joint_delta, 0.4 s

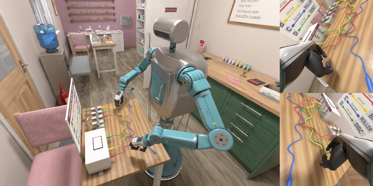R joints 6 49 -32 120 37 -53 5, 369 -212 882, 2 -2 -100, 78 62 0, 9, tips 17 30 106, 18 64 108, 6 44 74. L joints -2 58 -25 120 43 -45 3, 357 265 883, 2 1 -100, -81 59 -1, 9, tips 18 -30 106, 18 -65 108, 7 -44 74. Torso joints 405. Base. Camera 518 741 1640, -28 -79 -55, -94 33 0

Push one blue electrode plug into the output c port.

R324509593590318487711499t500500500i500500500m500500499 L307438616603267442727499t500499500i500501500m500500500 B500500500
